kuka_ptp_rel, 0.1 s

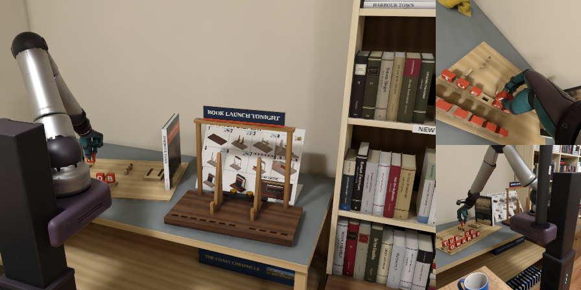R joints -55 39 -25 108 24 1 1, 506 277 149, 1 0 -100, 97 24 1, 11, tips 15 33 124, 24 59 125, 7 59 125, -9 41 60, -21 40 54. Torso joints 795. Base. Camera -788 -826 802, 86 35 -36, 38 -93 -1

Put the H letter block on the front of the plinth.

PTP_REL {A1 3.53, A2 -2.71, A3 1.97, A4 2.52, A5 -1.28, A6 -0.89, A7 -1.56}
GRIP(0.0)
SET_little({little_x -0.3, little_y 0.8, little_z -1.0})
